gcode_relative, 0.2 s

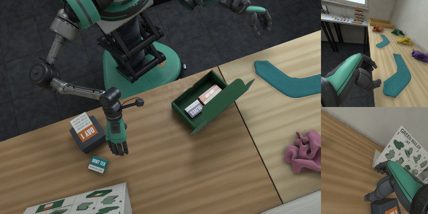R 563 -372 938, 1 1 -100, 83 -56 0, 86, tips 15 -4 125, 21 98 126, 4 97 126, -13 98 122, -27 97 106. L 546 381 952, 70 -10 -70, -13 -99 1, 36, tips 15 -21 124, 21 -72 125, 4 -72 125, -12 -73 121, -27 -75 109. Base. Camera 947 -403 2180, -31 17 -94, 61 79 -5

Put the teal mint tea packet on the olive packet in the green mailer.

T1 G91 G1 X0.0 Y0.0 Z0.0 A0.0 B0.0 C0.0 S86.1
T2 G91 G1 X0.0 Y0.0 Z0.0 A0.0 B0.0 C0.0 S36.8
M100 (base) -36.7 -7.0 0.1
